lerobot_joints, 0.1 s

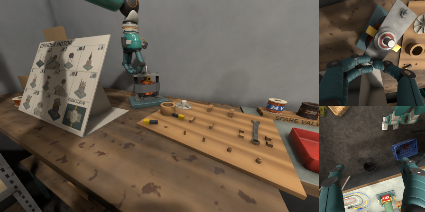R joints 78 111 -53 131 113 -88 -47, 304 -358 195, 0 0 -100, 0 100 0, 126, tips 0 -75 146, 12 74 147, -12 74 147. L joints 102 94 -97 88 -73 80 -74, 455 488 139, 1 0 -100, 7 -100 0, 1, tips 0 10 130, 12 -11 131, -12 -4 131. Torso joints 471. Base. Head 44 23. Camera 174 65 198, 66 65 -38, 70 -71 0
{"right_j1.pos": 78.4, "right_j2.pos": 110.7, "right_j3.pos": -53.2, "right_j4.pos": 131.2, "right_j5.pos": 112.9, "right_j6.pos": -88.3, "right_j7.pos": -46.8, "right_grip.pos": 100, "right_thumb_x.pos": 0.0, "right_thumb_y.pos": -74.9, "right_thumb_z.pos": 145.6, "right_index_x.pos": 11.5, "right_index_y.pos": 73.6, "right_index_z.pos": 146.7, "right_middle_x.pos": -11.5, "right_middle_y.pos": 73.6, "right_middle_z.pos": 146.7, "left_j1.pos": 102.3, "left_j2.pos": 94.2, "left_j3.pos": -96.8, "left_j4.pos": 88.2, "left_j5.pos": -72.9, "left_j6.pos": 80.4, "left_j7.pos": -73.9, "left_grip.pos": 0, "left_thumb_x.pos": 0.0, "left_thumb_y.pos": 10.1, "left_thumb_z.pos": 130.3, "left_index_x.pos": 11.5, "left_index_y.pos": -10.9, "left_index_z.pos": 131.5, "left_middle_x.pos": -11.5, "left_middle_y.pos": -4.3, "left_middle_z.pos": 130.7, "t1.pos": 471.0, "forward.pos": 0.0, "left.pos": 0.0, "turn_left.pos": 0.0, "pan.pos": 44.4, "tilt.pos": 22.6}

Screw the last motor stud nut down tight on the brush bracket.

{"right_j1.pos": 78.3, "right_j2.pos": 110.5, "right_j3.pos": -53.2, "right_j4.pos": 131.2, "right_j5.pos": 112.8, "right_j6.pos": -88.3, "right_j7.pos": -46.7, "right_grip.pos": 100, "right_thumb_x.pos": 0.0, "right_thumb_y.pos": -74.9, "right_thumb_z.pos": 145.6, "right_index_x.pos": 11.5, "right_index_y.pos": 73.6, "right_index_z.pos": 146.7, "right_middle_x.pos": -11.5, "right_middle_y.pos": 73.6, "right_middle_z.pos": 146.7, "left_j1.pos": 102.4, "left_j2.pos": 94.2, "left_j3.pos": -97.6, "left_j4.pos": 87.5, "left_j5.pos": -72.5, "left_j6.pos": 80.2, "left_j7.pos": -104.3, "left_grip.pos": 0, "left_thumb_x.pos": 0.0, "left_thumb_y.pos": 7.2, "left_thumb_z.pos": 127.8, "left_index_x.pos": 11.5, "left_index_y.pos": -6.3, "left_index_z.pos": 129.0, "left_middle_x.pos": -11.5, "left_middle_y.pos": -2.8, "left_middle_z.pos": 129.1, "t1.pos": 471.5, "forward.pos": 0.0, "left.pos": 0.1, "turn_left.pos": 0.0, "pan.pos": 44.4, "tilt.pos": 22.6}
